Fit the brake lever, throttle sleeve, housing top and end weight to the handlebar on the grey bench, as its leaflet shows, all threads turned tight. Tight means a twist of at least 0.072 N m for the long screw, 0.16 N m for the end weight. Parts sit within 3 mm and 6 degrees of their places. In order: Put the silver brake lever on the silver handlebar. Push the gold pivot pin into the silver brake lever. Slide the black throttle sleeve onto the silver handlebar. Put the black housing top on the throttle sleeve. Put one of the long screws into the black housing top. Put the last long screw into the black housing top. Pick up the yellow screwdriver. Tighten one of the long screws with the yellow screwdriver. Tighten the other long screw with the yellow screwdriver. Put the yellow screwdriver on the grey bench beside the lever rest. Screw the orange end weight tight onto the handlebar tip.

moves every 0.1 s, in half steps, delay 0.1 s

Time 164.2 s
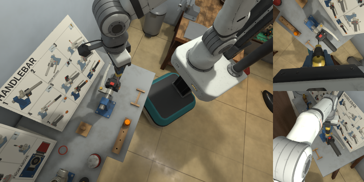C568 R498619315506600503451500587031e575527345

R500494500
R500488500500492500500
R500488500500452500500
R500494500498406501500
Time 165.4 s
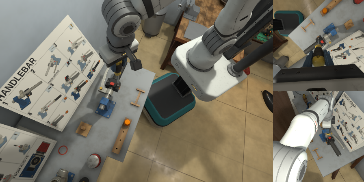C568 R498617315495600504443500418031e580525346

R498500501498382499500
R500498500498380501500
R500498500498380501500
R500498500498380501500
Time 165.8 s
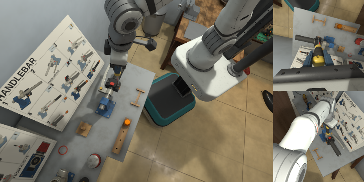C568 R498617315494600498527500404031e581525347

R500500500498380501500
R500500500498380501500
R502500499500380500500
R500498500500380500500
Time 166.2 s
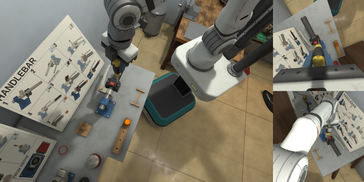C568 R498617315496600495587501450031e581525348

R500498500498380499500
R500500500498380499500
R500502500498380501500
R500504500498388501500
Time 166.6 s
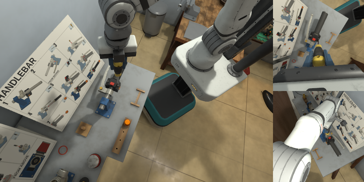C568 R498618315502600494593500536031e578526347

R500508500498430501500
R501512502500482500500
R501508502500546500500
R500506500501594502500
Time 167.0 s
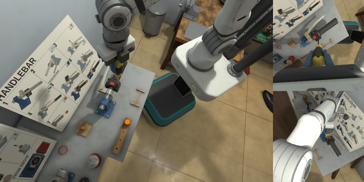C568 R498619315503600494586500551031e577526347

R500504500502616501500
R499504498502620501500
R498504501502622499500
R498504501502622499500
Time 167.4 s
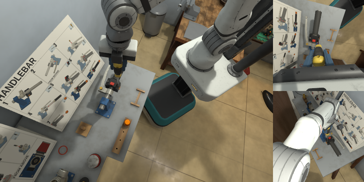C568 R498619315497600494591500458031e580525348

R498504501502622499500
R500504500504622501500
R501504502504622501500
R501504502502620501500
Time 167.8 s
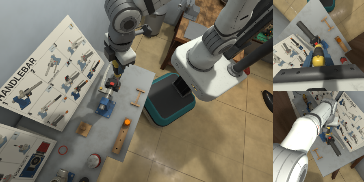C568 R498619315494600498535500406031e581525347

R499504502502620499500
R499504502502622499500
R500504500504622499500
R500504500504622501500
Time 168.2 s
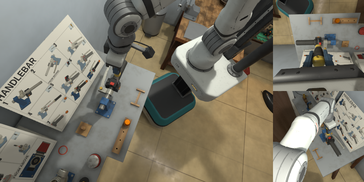C568 R498619315495600504440500420031e580526346

R501504502502622501500
R501504502502622501500
R501504502502622501500
R500504500502622499500
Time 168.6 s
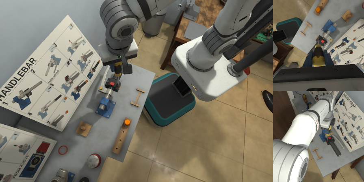C568 R498619315499600506401500485031e577527345

R500504500502622499500
R502504499502620501500
R502504499502620501500
R500504500502614499500
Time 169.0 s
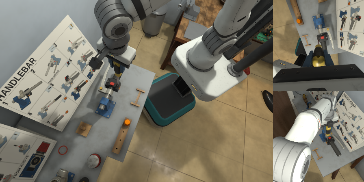C568 R498619315505600504433500574031e575527345

R500504500502574499500
hold
hold
R500504500500502500500
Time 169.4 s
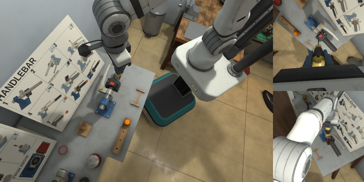C568 R498619315505600503450500587031e575527345

R500502500
R500494500
R502488499500492500500
R501488502500450500500
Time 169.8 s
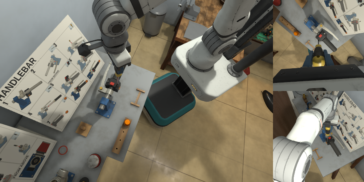C568 R498618315506600503449500586031e575527345

R501494502498406501500
R500498500498386499500
R500500500498382499500
R498500501498380501500
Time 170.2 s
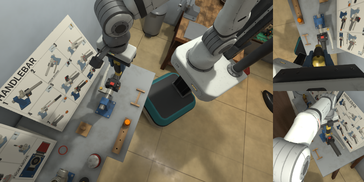C568 R498618315502600506403501526031e577527345

R498500501498380501500
R500498500498380499500
R500498500498382499500
R500498500498382501500
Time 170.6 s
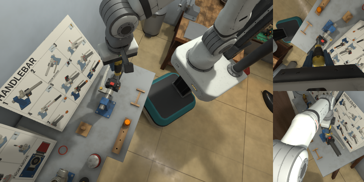C568 R497618315496600505426500433031e579526346

R499500498498380501500
R499500498498380499500
R500500500498380499500
R500498500498380501500
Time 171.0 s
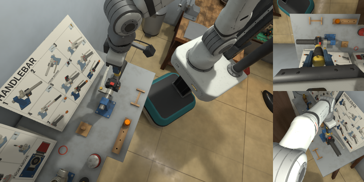C568 R497618315494600500505500400031e581525347

R502498499498380501500
R500498500500380500500
R500500500498380501500
R502500499498380499500
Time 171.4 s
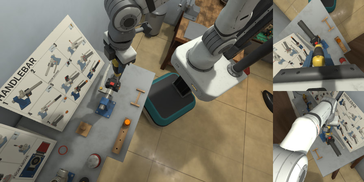C568 R497618315495600496574501433031e581525348

R502498499498380499500
R500498500498380501500
R500500500498380501500
R502502499498380501500
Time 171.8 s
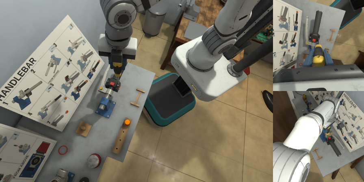C568 R498617315501600494599500515031e579526348

R502504499498390501500
R500508500498430501500
R501512502500482500500
R501508502500544500500
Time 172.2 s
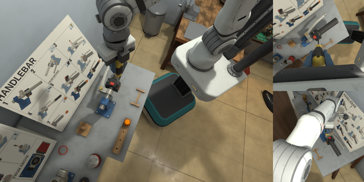C568 R498619315504600495579500562031e577526347

R500504500502594501500
R498504499502616501500
R498504501502620499500
R498504501502622499500
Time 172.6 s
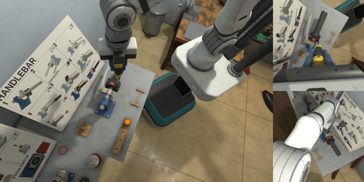C568 R498619315499600494600500490031e579526347

R498504501502622501500
R498504501502622501500
R499504502502622501500
R499504502502622501500
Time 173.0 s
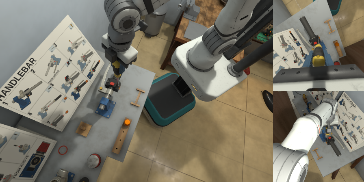C568 R498619315495600496555500416031e581525347

R499504502504622501500
R499504502504622499500
R499504502502622499500
R501504502502622501500
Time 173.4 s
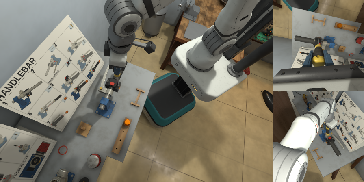C568 R497619315495600502470500405031e580525346

R502504501504622501500
R501504502504620501500
R501504502502620499500
R501504502502622501500
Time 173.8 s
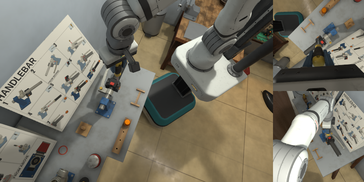C568 R498619315498600505407500463031e578526345

R502504499504622501500
R502504499504622501500
R502504499502622501500
R501504502502622499500
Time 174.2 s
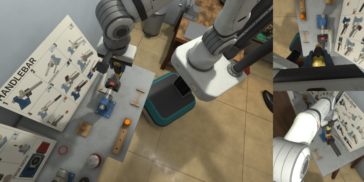C568 R498619315503600505413500549031e576527345

R500504500502614499500
R500504500502572499500
R502504499501528502500
hold
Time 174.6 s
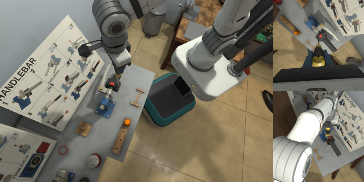C568 R498619315506600502451501587031e575527345

hold
R500494500
R500488500500492500500
R500488500500452500500
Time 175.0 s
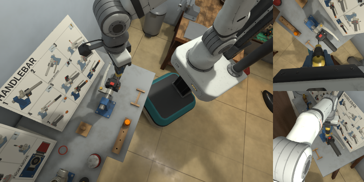C568 R498618315505600503449500586031e576527345

R500494500500406500500
R498498501498384499500
R498500501498382499500
R500500500498382499500
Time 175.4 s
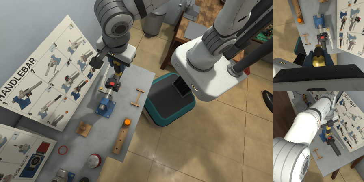C568 R498618315502600506403500526031e577527345

R500500500498380501500
R500498500498380501500
R500498500498380499500
R500498500498380499500
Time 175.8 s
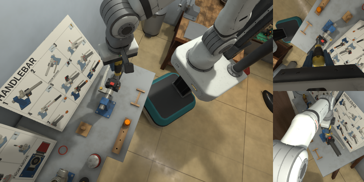C568 R498618315496600505426500433031e579526346

R498500501498382499500
R500500500498382501500
R500500500498380501500
R502498499498380501500
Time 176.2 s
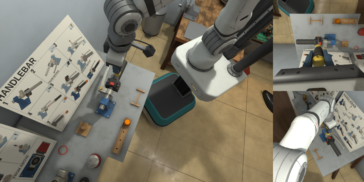C568 R497618315494600500505500400031e581525347

R499498498498380499500
R500500500499380498500
R500500500498380501500
R502498499498380501500
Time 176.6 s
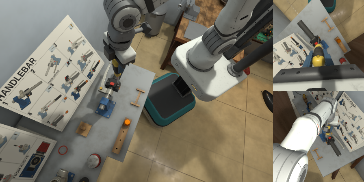C568 R497618315496600496574500433031e581525348

R502498499498380501500
R500500500498380501500
R500500500498380499500
R502500499498380499500
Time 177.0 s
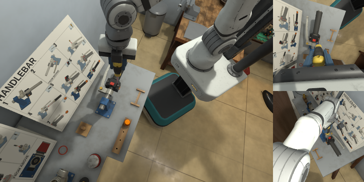C568 R498618315501600494599500515031e579526347

R502504499498388501500
R500508500498430501500
R501512502500482500500
R501508502500546500500
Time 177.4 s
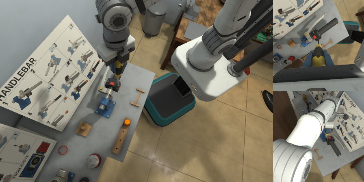C568 R498619315504600495579500562031e577527347

R500506500502594501500
R499504498502616501500
R498504499502620499500
R498504501502622499500
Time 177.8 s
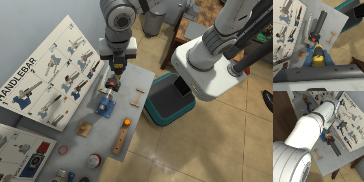C568 R498619314499600494599500490031e579526347

R498504501502622501500
R498504501502622501500
R499504502502620499500
R499504502502620499500
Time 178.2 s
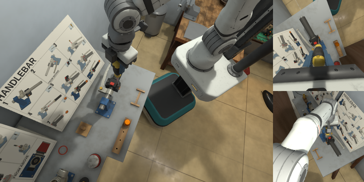C568 R497619315495600496555500416031e580525347

R501504502504622501500
R501504502504622501500
R501504502502622499500
R499504502502622499500
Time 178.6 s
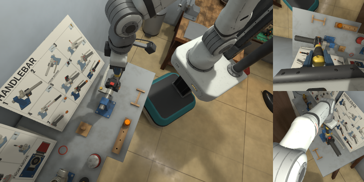C568 R497619315494600502470500405031e580525346

R501504502504622499500
R501504502504622501500
R502504501502620501500
R502504501502620501500
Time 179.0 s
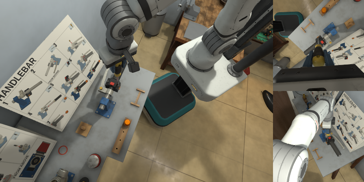C568 R498619315498600506407500463031e578526345

R502504499502622499500
R500504500502622499500
R502504499502622501500
R502504499502622501500
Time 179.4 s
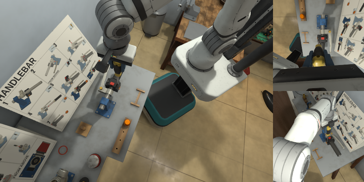C568 R498620315503600505413501549031e576527345

R499504498502614499500
R500504500502572499500
R500504500
R500504500501506502500
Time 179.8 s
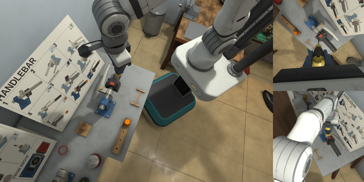C568 R498620315506600503450501587031e575527345

hold
hold
R500494500
R500488500500492500500
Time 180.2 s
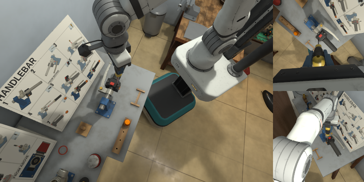C568 R498619315506600503450500587031e575527345

R501488502500452500500
R501494502498406501500
R500498500498384501500
R500500500498382499500
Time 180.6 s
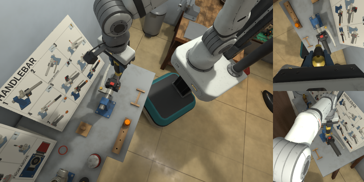C568 R498618315503600505411500546031e577527345

R498500501498382499500
R498500501498380499500
R500498500498380501500
R500498500498380501500
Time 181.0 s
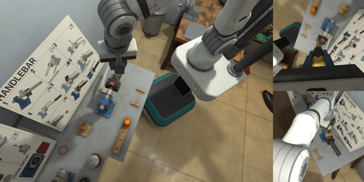C568 R498618315498600506408500461031e579526345

R500498500498380499500
R498500499498380499500
R498500499498382501500
R499500498498382501500
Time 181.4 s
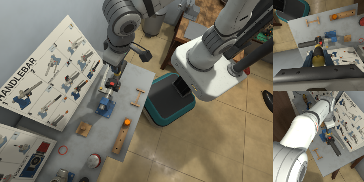C568 R497618315494600501483500401031e580525346

R502498499498380501500
R501498498498380499500
R502498499499380498500
R500500500498380501500
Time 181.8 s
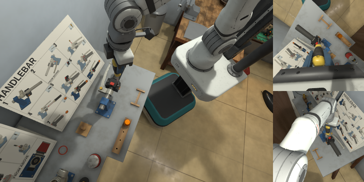C568 R498618315495600497557500418031e581525347

R500500500498380501500
R502498499498380501500
R501498498498380501500
R502500499498380499500
